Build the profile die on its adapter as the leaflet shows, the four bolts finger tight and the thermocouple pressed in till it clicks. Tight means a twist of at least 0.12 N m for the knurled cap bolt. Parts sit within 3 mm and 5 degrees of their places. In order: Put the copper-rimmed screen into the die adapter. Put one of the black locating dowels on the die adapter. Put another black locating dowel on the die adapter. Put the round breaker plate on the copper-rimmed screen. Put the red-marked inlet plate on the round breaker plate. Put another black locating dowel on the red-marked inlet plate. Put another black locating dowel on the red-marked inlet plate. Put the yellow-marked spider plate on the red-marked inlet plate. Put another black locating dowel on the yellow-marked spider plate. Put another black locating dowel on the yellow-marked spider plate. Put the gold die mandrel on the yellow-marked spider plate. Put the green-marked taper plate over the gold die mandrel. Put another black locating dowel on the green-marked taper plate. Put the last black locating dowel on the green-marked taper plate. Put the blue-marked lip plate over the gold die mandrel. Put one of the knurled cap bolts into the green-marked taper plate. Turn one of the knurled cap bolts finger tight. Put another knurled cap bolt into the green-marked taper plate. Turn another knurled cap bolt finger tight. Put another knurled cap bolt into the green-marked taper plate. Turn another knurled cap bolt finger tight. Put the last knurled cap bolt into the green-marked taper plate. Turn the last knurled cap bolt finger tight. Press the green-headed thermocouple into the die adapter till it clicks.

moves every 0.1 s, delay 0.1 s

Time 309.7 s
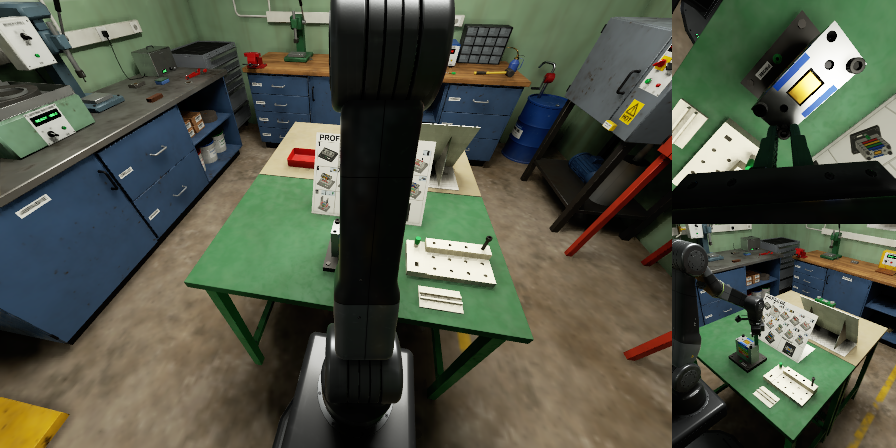C544 R527632387501600501445500584015e509511321

R499500499500556500500
R499500499500556500500
R499500499500555500500
R499500499501555500500
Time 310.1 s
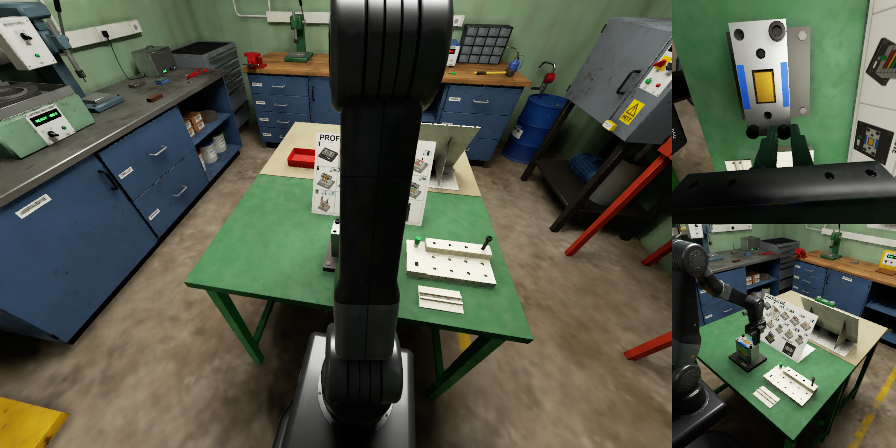C544 R527632387501600500525500597015e509511321

R499500499500555499500
R499500499500556500500
R499500499501556500500
R499500499501555500500
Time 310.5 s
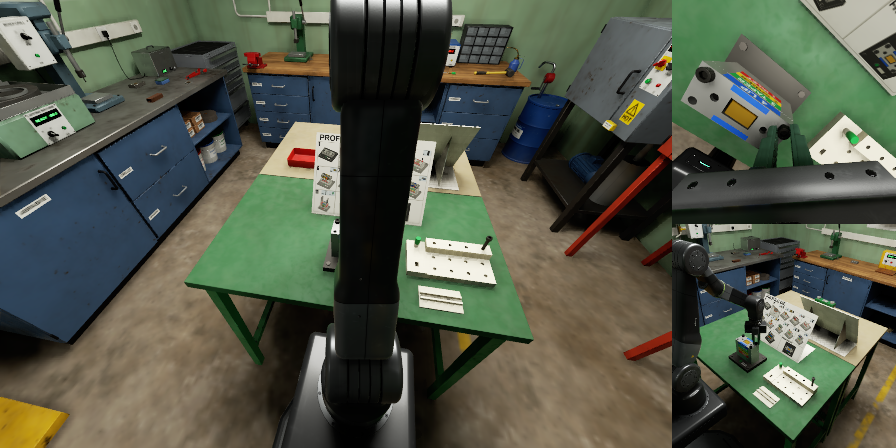C544 R527632387501600498589500546015e510511322

R499500499500555500500
R499500499500555500500
R499500499500555500500
R500500499500555500500
